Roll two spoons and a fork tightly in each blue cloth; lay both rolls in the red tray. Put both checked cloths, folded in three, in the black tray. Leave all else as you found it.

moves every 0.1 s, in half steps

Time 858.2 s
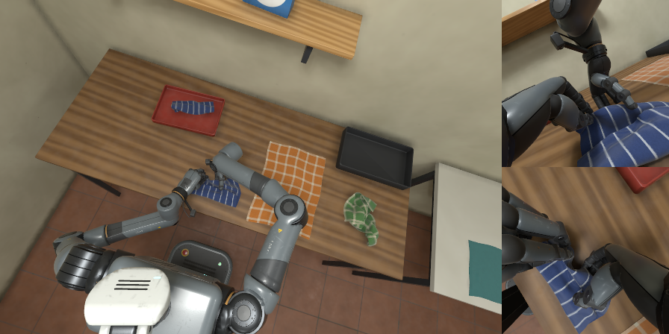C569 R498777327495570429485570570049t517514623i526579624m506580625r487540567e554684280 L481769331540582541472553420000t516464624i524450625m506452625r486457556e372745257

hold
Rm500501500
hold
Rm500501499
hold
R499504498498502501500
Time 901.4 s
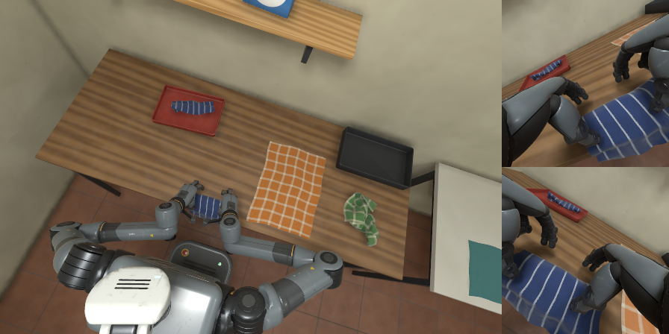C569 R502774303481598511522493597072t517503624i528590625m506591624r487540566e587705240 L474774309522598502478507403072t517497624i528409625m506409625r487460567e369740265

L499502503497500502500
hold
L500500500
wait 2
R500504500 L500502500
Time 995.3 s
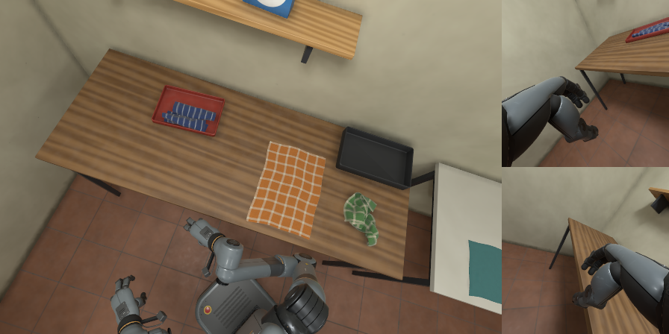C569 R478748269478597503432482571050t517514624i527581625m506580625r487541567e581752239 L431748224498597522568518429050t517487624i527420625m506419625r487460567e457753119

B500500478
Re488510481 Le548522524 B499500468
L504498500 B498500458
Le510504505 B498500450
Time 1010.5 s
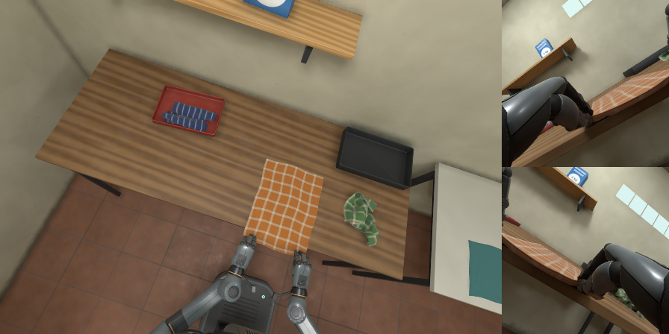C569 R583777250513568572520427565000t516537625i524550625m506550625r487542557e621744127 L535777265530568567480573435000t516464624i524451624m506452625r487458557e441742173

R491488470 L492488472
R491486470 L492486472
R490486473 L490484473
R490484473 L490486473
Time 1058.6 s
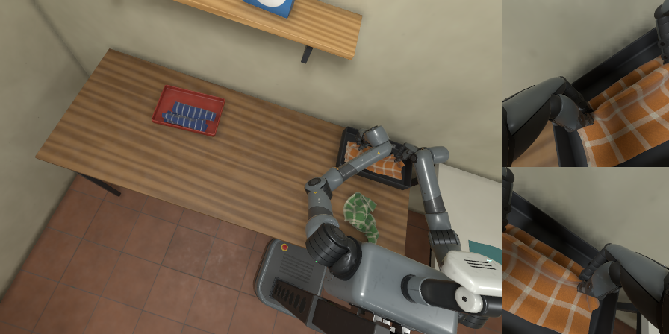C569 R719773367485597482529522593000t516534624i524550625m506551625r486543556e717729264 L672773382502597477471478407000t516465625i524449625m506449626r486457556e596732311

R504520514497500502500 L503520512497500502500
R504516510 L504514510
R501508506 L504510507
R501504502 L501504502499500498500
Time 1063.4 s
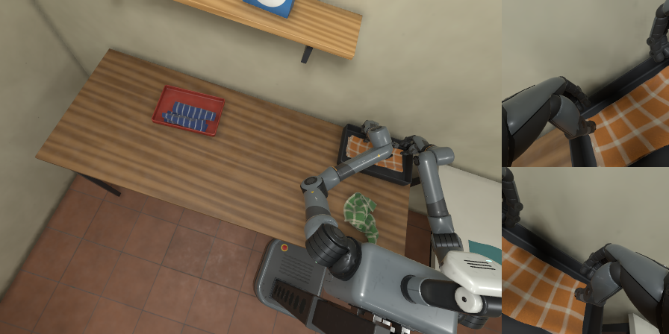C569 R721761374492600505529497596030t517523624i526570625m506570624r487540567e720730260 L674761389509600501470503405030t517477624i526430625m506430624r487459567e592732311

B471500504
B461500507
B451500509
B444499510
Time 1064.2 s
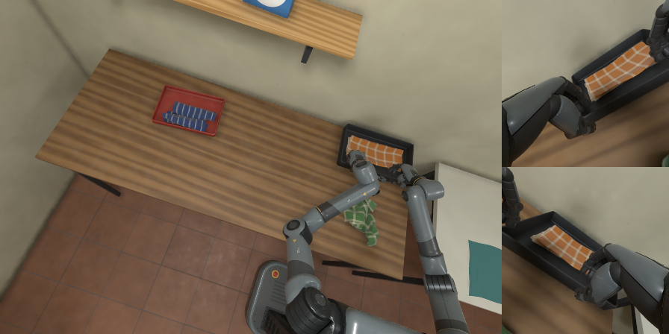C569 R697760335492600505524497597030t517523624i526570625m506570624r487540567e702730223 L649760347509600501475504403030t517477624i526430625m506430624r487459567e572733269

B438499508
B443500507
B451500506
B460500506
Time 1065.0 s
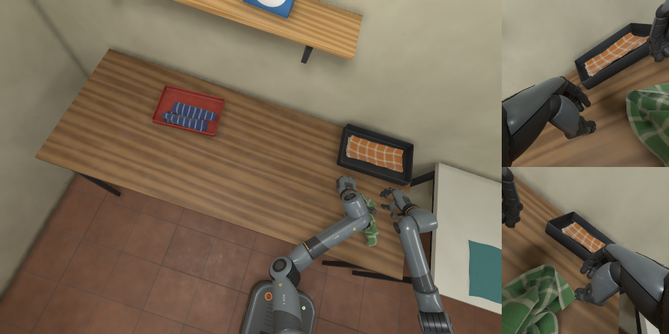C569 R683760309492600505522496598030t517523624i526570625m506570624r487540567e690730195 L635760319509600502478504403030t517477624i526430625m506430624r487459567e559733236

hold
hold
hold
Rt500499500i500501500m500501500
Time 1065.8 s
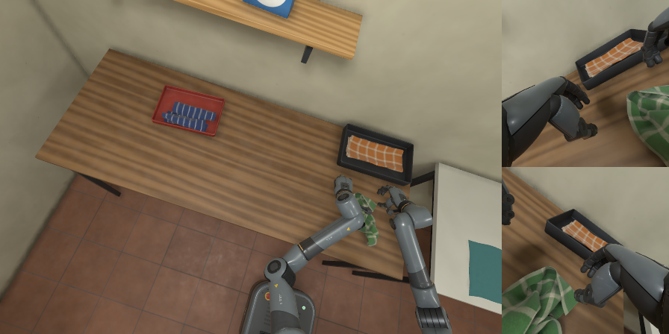C569 R681762311492600504524498597036t517521624i526573625m506573624r487540567e688730197 L632759319516599502477506403043t517483624i526423625m506423625r487459567e555735234

R473520524496510500500 L465494489501506478500
R474522523497510502500 L465494489501506478500
R475520525497510502500 L465492489501504478500
R475522525496510500500 L465494489502504477500
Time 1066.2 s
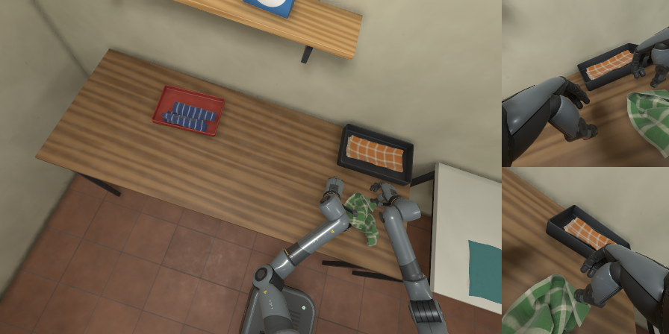C569 R675767317491600501532502595036t517520624i526573625m506573624r487540567e681727203 L624758316534594502475511404045t517484624i526422625m506422625r487459567e545741228

R475522525496510500500 L465494489502504477500
R474520523497510502500 L468494489501504478500
R478518521497508502500 L470494490500506481500
R481516519496506500500 L476496491499504484500
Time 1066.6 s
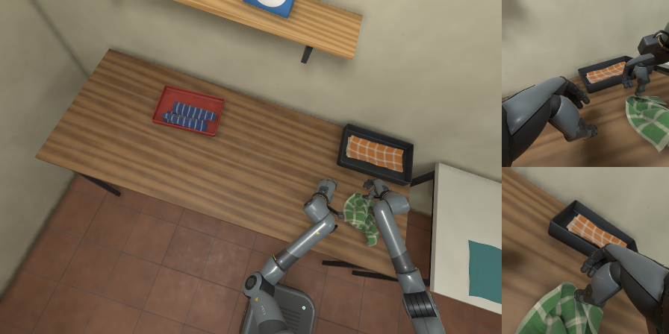C569 R670772322490599498538506592036t517520624i526573625m506573624r487540567e673722209 L618757314548588501473516405045t517484624i526422625m506422625r487459567e537744222

R487512513498504501500 L482498494500502488500
R491506508500504500500 L488498496502502492500
hold
L499500498499500498500
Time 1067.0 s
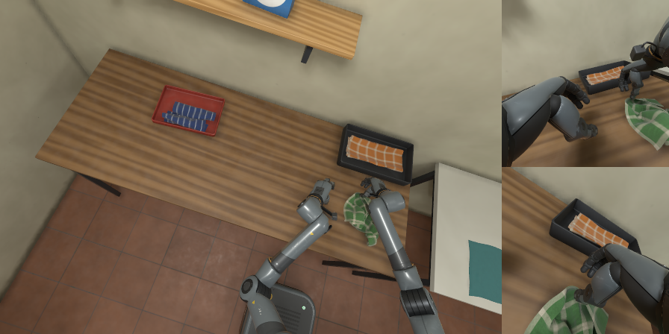C569 R668773323490599497540507591036t517520624i526573625m506573624r487540567e669719212 L616756313552585501473518405045t517484624i526422625m506422625r487459567e534745219

R500500500 L502500499
hold
hold
R498504501
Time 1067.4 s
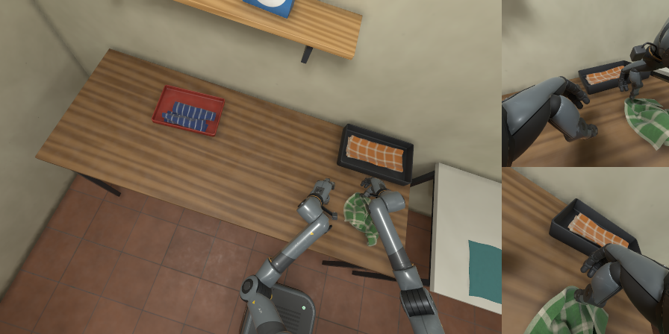C569 R668773324490599498540507591036t517520624i526573625m506573624r487540567e669719212 L616756313552585501473517405045t517484624i526422625m506422625r487459567e534745219

R498510501
R498516501500498500500
R498522501499496498500
R497524502
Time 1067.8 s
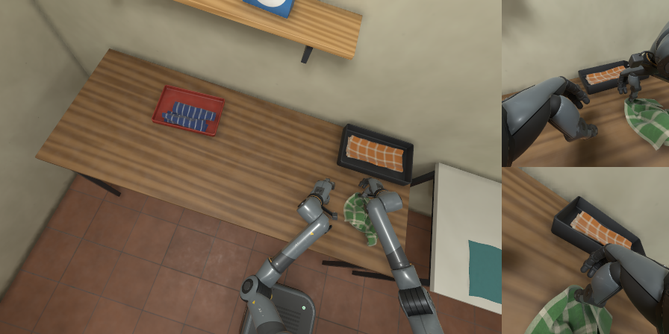C569 R668776324490599497539507592036t517520624i526573625m506573624r487540567e667719213 L616756313552585501473517405045t517484624i526422625m506422625r487459567e535745219

R497524502499498498500
R498520501
R499516503500498500500
R501512502
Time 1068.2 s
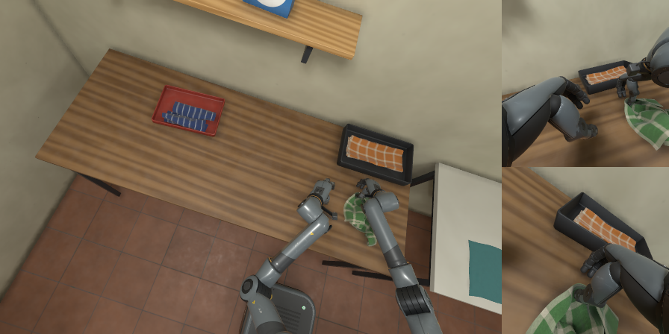C569 R667781324491599496538507592036t517520624i526573625m506573624r487540567e664717214 L616756313552585501473517405045t517484624i526422625m506422625r487459567e535745219

R498508501
hold
hold
hold
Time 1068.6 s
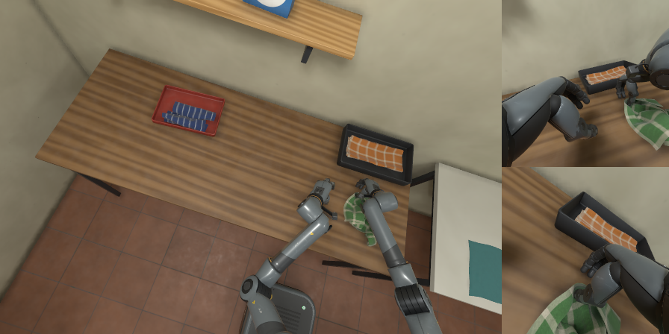C569 R667782325491599496538507592036t517520624i526573625m506573624r487540567e663716215 L616756313552585501473517405045t517484624i526422625m506422625r487459567e535745219

R501500497t500503500i500497500m500498500
R500500496497498499500t500506500i500495500m500495500
R500500496
R497500495497500502500t500505500i500495500m500495500
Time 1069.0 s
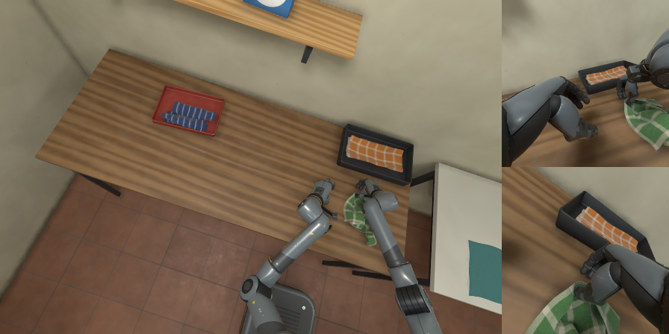C569 R667782324491599495537508593026t517526624i525569625m506568624r487540567e663716215 L616756313552585501473517405045t517484624i526422625m506422625r487459567e535745219

Rt500504500i500495500m500495500
R498500497498500501500t500503500i500495500
R498500497498500501500t500503500i499495500m500495500
R499500494497500502500t500504500i499495500m500495500
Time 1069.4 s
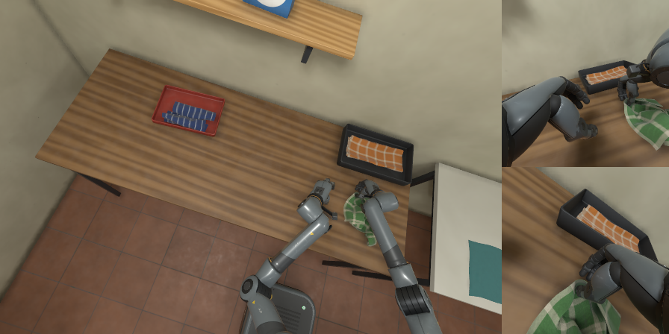C569 R667782323489599493537510592017t517529624i525563625m506563624r487540567e663716214 L616756313552585501473517405045t517484624i526422625m506422625r487459567e534745219

R499500494496500500500t500504500i499495500m500495500
R500500496t500504500i499494500m500495500
R498498497498500501500t500504500i499494500m500495500
R498500497497500502500t500504500i499494500m500495500
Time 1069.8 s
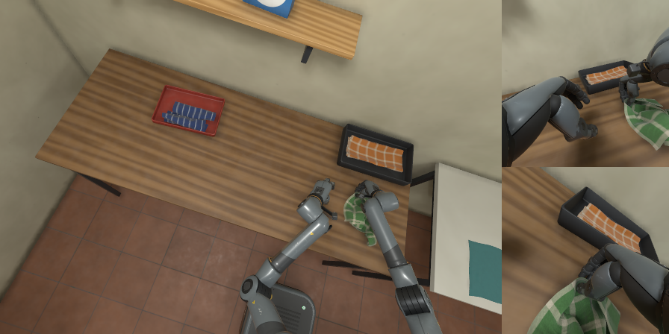C569 R666782322489599491537513592006t517534624i524556625m506557625r487540567e664717214 L616756313552585501473517405045t517484624i526422625m506422625r487459567e534745219

R498500497t500505500i499494500m500495500
R499500498498500501500t500505500i499494499m500495500
R502500499498500501500t500505500i499494499m500495500
R500498500497500502500t500506500m500495500
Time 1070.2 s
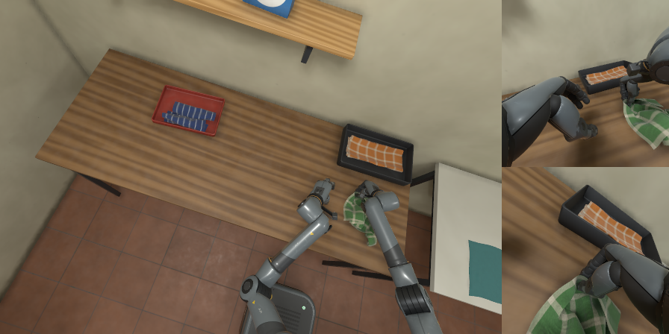C569 R666782322488599489537515592000t517537624i524552626m506551625r487540567e663715215 L616756313552585501473517405045t517484624i526422625m506422625r487459567e534745219

Rt500507500m500495500
R500500500t500507498i500495498m500498499r500500499
Rt501512496i499493497m500495497r500500497
Rt502515495i499492497m500494496
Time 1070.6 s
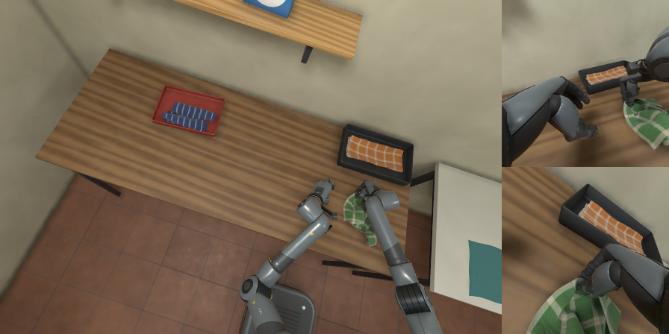C569 R666782322487599488537516592000t516536625i524550625m506549625r487540566e662714216 L616756313552585501473517405045t517484624i526422625m506422625r487459567e535745219

Rm500494498r500500497
Rr500500497
Rr500500497
Rr500500497
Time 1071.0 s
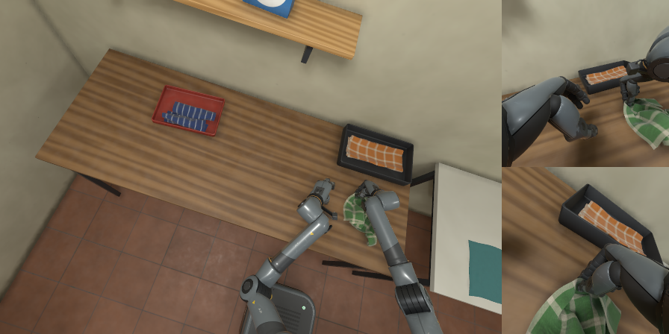C569 R666782322487599488537516592000t516536625i524549624m506548625r487540562e662714216 L616756313552585501473517405045t517484624i526422625m506422625r487459567e535745219

R500498500r500500497
R499490498503500501500
R500478496507500500500m500495497r500501497
R504464488512500500500
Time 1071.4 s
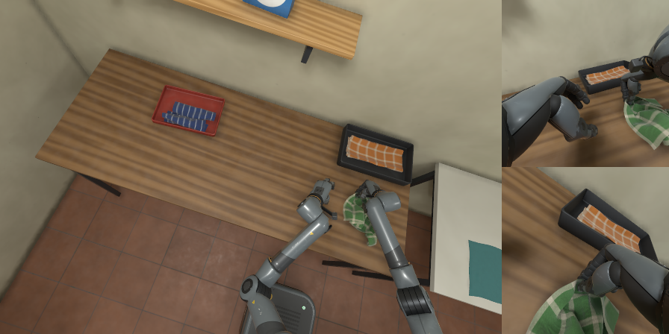C569 R666779321488599492537512592000t516536625i524549624m506548625r487541558e666718213 L616756313552585501473517405045t517484624i526422625m506422625r487459567e534745219

R505452485514498500500
R504446483517498501500r500501499e553540460
R503446482517498501500e550532462
R503450479514498500500r500501499
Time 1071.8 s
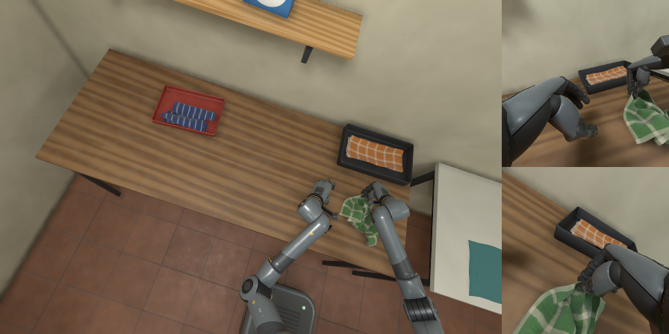C569 R667769318487599503536502593000t516536625i524549624m506548625r487542557e677727205 L616756313552585501473517405045t517484624i526422625m506422625r487459567e534745219

R503452479514496500500
R504452476514496500500
R508452474514496500500
R509452473516496499500
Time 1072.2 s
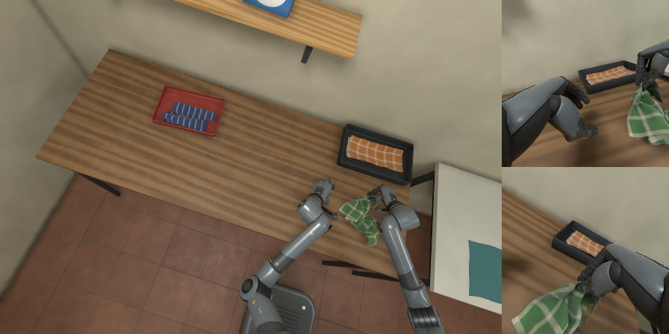C569 R668757313487598515533490594000t516536625i524549624m506548625r486542556e683733197 L616756313552585501473517405045t517484624i526422625m506422625r487459567e534745219

R506454472516496499500
R505454474516496499500
R508454474514496500500
R508454474513496499500
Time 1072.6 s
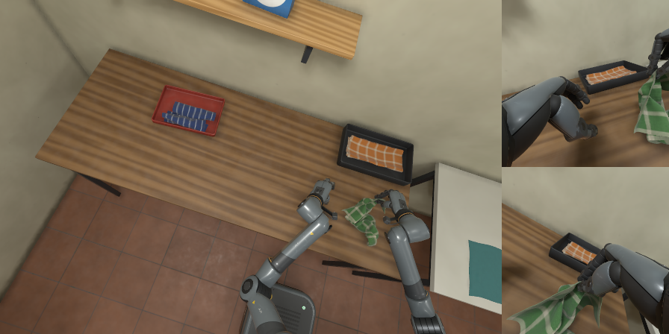C569 R669747308487596526530479593000t516536625i524549624m506548625r486542556e687737190 L616756313552585501473517405045t517484624i526422625m506422625r487459567e534745219

R508454474515496498500
R508454474516496499500
R508456474514496500500
R506454472514496500500e521504473
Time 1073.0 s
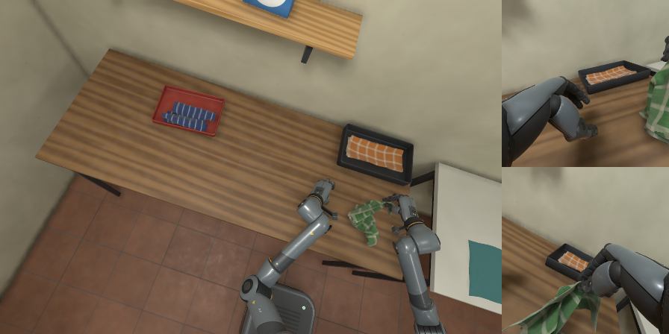C569 R671737303487592537527468591000t516536625i524549624m506548625r486542556e691739184 L616756313552585501473517405045t517484624i526422625m506422625r487459567e534745219

R508456474516496499500
R507460477513498499500
R505466481512498500500
R503474486509498499500
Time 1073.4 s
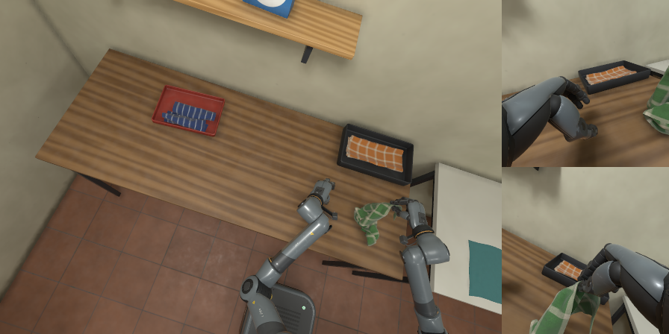C569 R672730298487588545526460588000t516536625i524549624m506548625r486542556e694740179 L616756313552585501473517405045t517484624i526422625m506422625r487459567e535745219

R502484492504498500500
hold
R501498497
hold
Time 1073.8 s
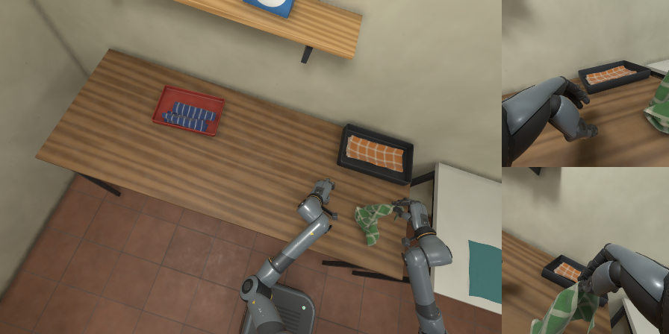C569 R672728297486588546525458587000t516536625i524549624m506548625r486542556e695740178 L616756313552585501473517405045t517484624i526422625m506422625r487459567e535745219

R500500500
hold
hold
hold
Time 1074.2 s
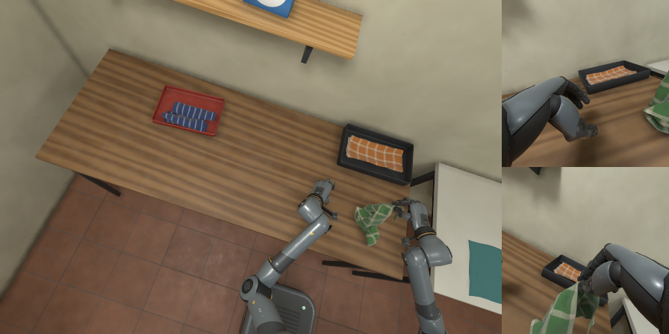C569 R672728297486588546525458587000t516536625i524549624m506548625r486542556e695740178 L616756313552585501473517405045t517484624i526422625m506422625r487459567e535745219

hold
hold
hold
hold
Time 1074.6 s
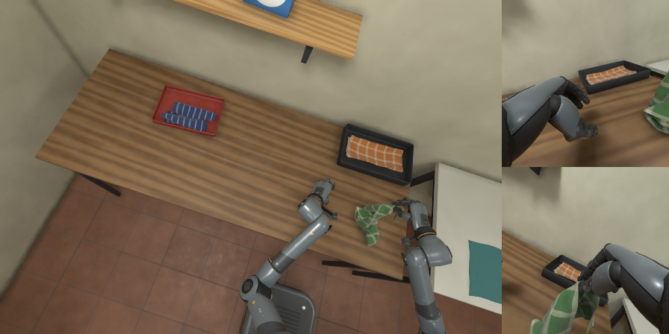C569 R672728297486588546525458587000t516536625i524549624m506548625r486542556e695740178 L616756313552585501473517405045t517484624i526422625m506422625r487459567e535745219

hold
hold
hold
hold
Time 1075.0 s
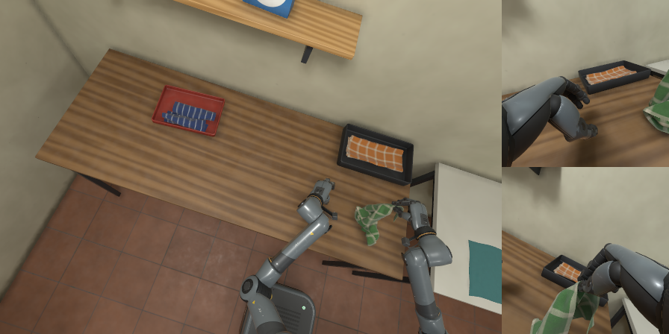C569 R672728297486588546525458587000t516536625i524549624m506548625r486542556e695740178 L616756313552585501473517405045t517484624i526422625m506422625r487459567e535745219

hold
hold
hold
hold
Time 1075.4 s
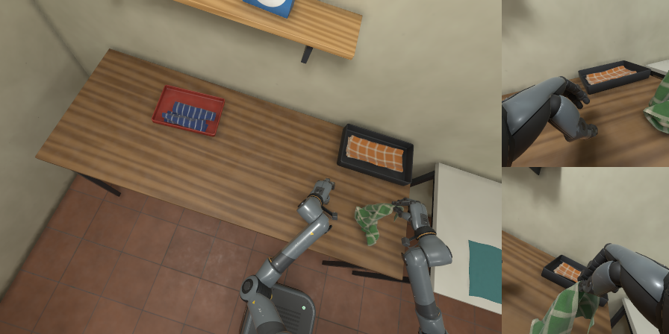C569 R672728297486588546525458587000t516536625i524549624m506548625r486542556e695740178 L616756313552585501473517405045t517484624i526422625m506422625r487459567e535745219

hold
hold
hold
hold
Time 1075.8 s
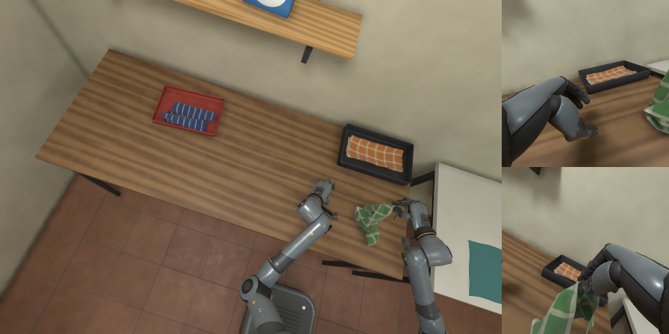C569 R672728297486588546525458587000t516536625i524549624m506548625r486542556e695740178 L616756313552585501473517405045t517484624i526422625m506422625r487459567e535745219

hold
hold
hold
hold
hold
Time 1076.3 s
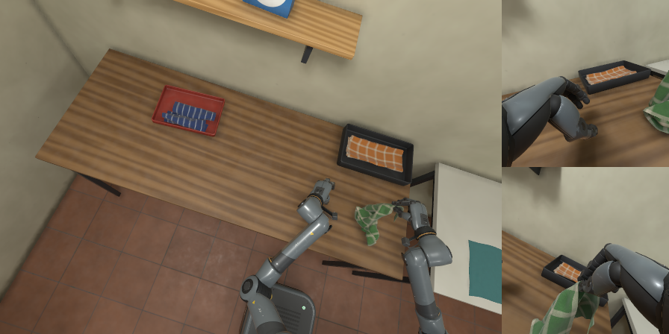C569 R672728297486588546525458587000t516536625i524549624m506548625r486542556e695740178 L616756313552585501473517405045t517484624i526422625m506422625r487459567e535745219

hold
hold
hold
hold
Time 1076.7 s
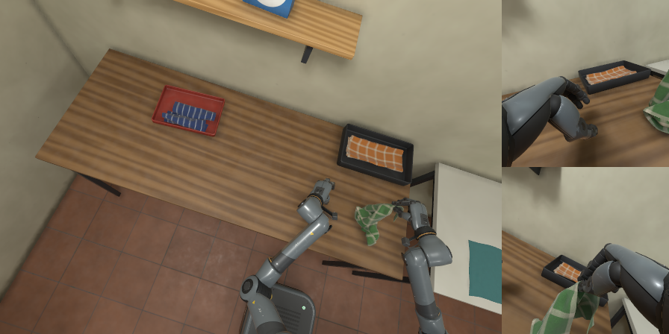C569 R672728297486588546525458587000t516536625i524549624m506548625r486542556e695740178 L616756313552585501473517405045t517484624i526422625m506422625r487459567e535745219

hold
hold
hold
hold
hold
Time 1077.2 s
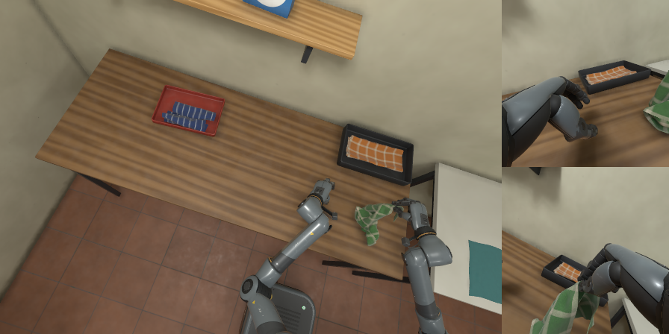C569 R672728297486588546525458587000t516536625i524549624m506548625r486542556e695740178 L616756313552585501473517405045t517484624i526422625m506422625r487459567e535745219

R500490500502502499500 L501494497501498497500
R498478501503504498500 L503488493499494494500
R497466502504504495500 L506480487498490489500
R495458503505506492500 L506474482497486488500
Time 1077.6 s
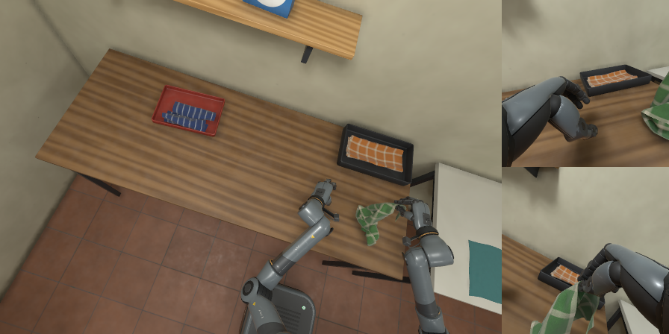C569 R672722298490587548526455586000t516536625i524549624m506548625r486542556e694739180 L617753312557582503480518404045t517484624i526422625m506422625r487459567e535747217

R495454503505506492500 L506472482499484487500
R494454501506506494500 L507472484499484487500
R495452503506508494500 L506474482499486487500
R495454503505508492500 L507474481499486487500
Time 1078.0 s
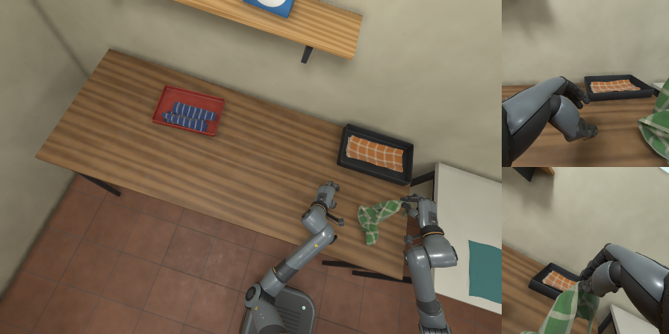C569 R671712299497585552528451582000t516536625i524549624m506548625r486542556e694736185 L619747308564576509493518402045t517484624i526422625m506422625r487459567e539750212

R495454503506506491500 L507474481496484486500
R497454502507506493500 L508472483496484486500
R497454502506508494500 L508472483499486487500
R495454503505508492500 L508474483499486487500e516510481
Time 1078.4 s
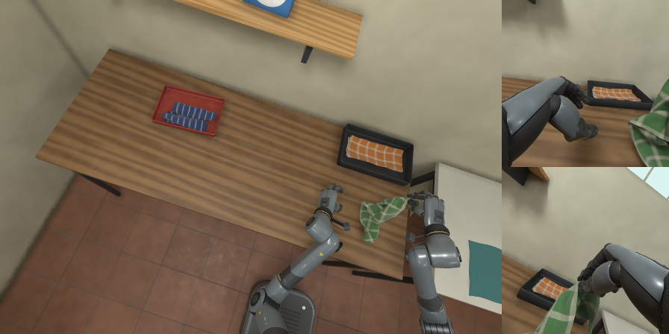C569 R671703300503583556529446579000t516536625i524549624m506548625r486542556e693733190 L621741305570570515504517401045t517484624i526422625m506422625r487459567e544753207

R495454503505506492500e503476524 L507474481497486488500e506506487
R496454505506506494500 L507474481497486488500e499504491
R496454505506508494500 L508474483498484485500e506506487
R495454503505508492500 L508472483498484485500e505504490
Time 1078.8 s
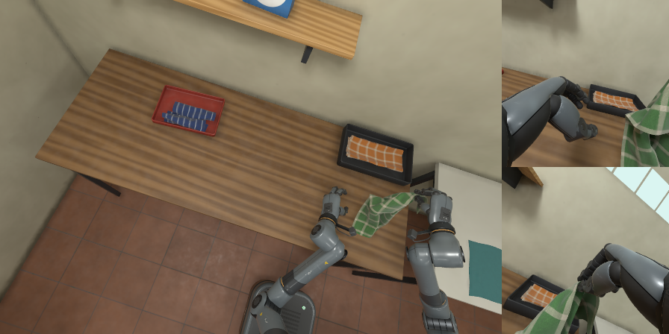C569 R670692301512580558531441575000t516536625i524549624m506548625r486542556e693728195 L623735301575562523519513403045t517484624i526422625m506422625r487459567e545755204

R495454503505506492500 L508472483499486487500e500502496
R495454503506506494500 L507472481499486487500e494500499
R495454503506506494500 L507474481499486487500e494500501
R495454503507506493500 L510474482497486488500e496498505
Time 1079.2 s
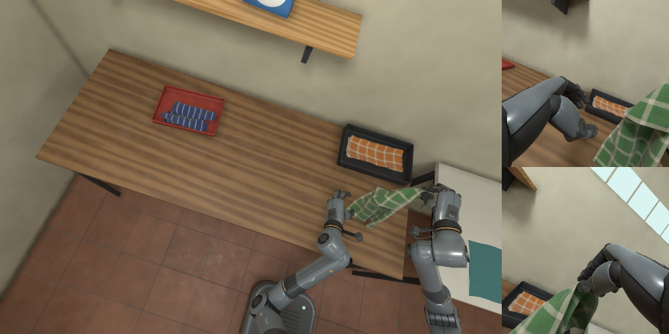C569 R669682302518577561531437571000t516536625i524549624m506548625r486542556e692723200 L625729297578555531530510405045t517484624i526422625m506422625r487459567e544755203

R497454502506508491500 L510474482496486486500e500498504
R498454504505508492500 L508472483498486485500e509500499
R495454503506506494500 L508472483499486487500e510500501
R495456503506506494500 L508474483499484487500e504498507
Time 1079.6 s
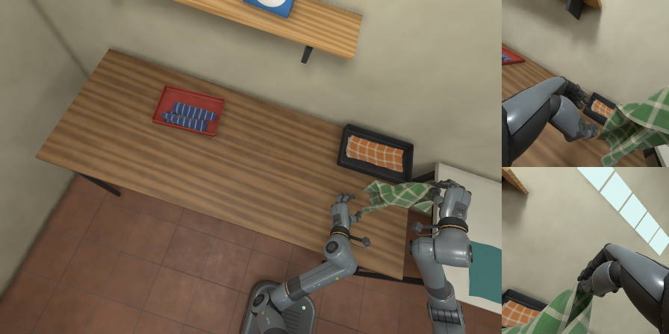C569 R669672303526573563531432566000t516536625i524549624m506548625r486542556e691717205 L627722294579548538541505409045t517484624i526422625m506422625r487459567e546755203

R497460502506506494500 L508476483497486488500e504498510
R497466502504506495500 L506480487498490489500e504498507
R499476503502504496500 L506486491500494493500e501496509
R498484501 L505492492500496496500e496496509
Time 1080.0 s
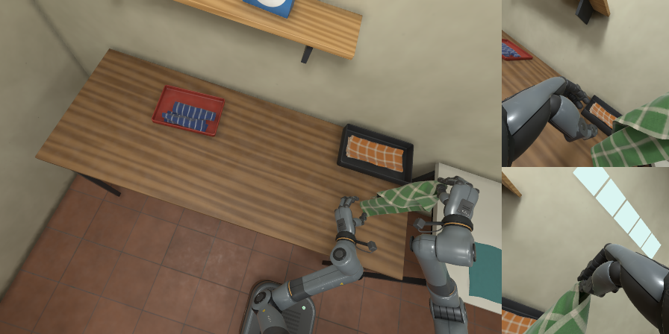C569 R668666303530571564531429564000t516536625i524549624m506548625r486542556e689712208 L628718292579542544548501412045t517484624i526422625m506422625r487459567e546754205

R498492501 L502496496e497496507
R500496500502500499500 Le499498503
hold
hold
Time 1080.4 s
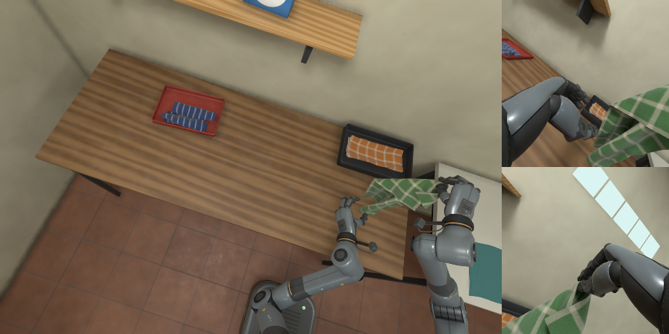C569 R668665303531570564531429563000t516536625i524549624m506548625r486542556e689712209 L628718291579542544548500413045t517484624i526422625m506422625r487459567e546754206

hold
hold
hold
hold
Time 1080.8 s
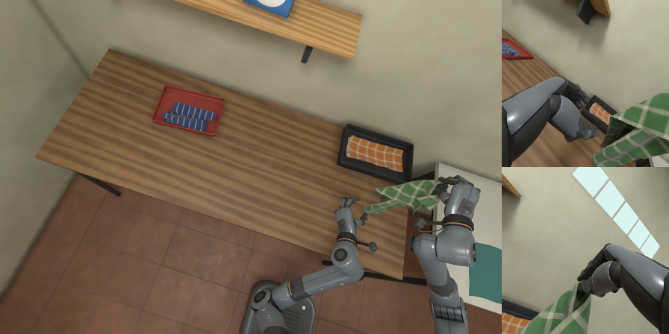C569 R668665303531570564531429563000t516536625i524549624m506548625r486542556e689712208 L628718291579542544548500412045t517484624i526422625m506422625r487459567e546754206

hold
hold
hold
hold
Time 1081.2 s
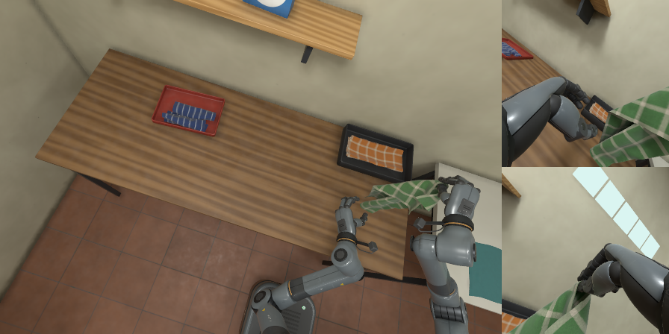C569 R668665303531570564531429563000t516536625i524549624m506548625r486542556e689712208 L628718291579542544548500412045t517484624i526422625m506422625r487459567e546754206

hold
hold
hold
hold
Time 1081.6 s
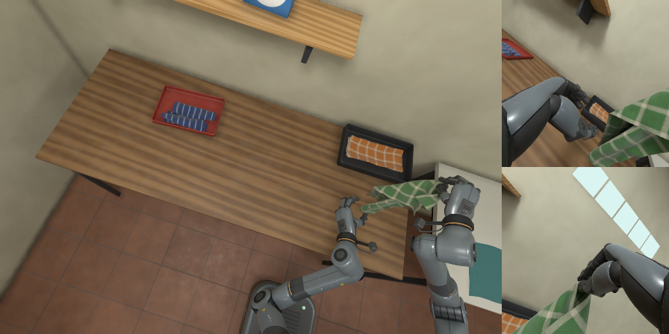C569 R668665303531570564531429563000t516536625i524549624m506548625r486542556e689712208 L628718291579542544548500412045t517484624i526422625m506422625r487459567e546754206

hold
hold
hold
hold
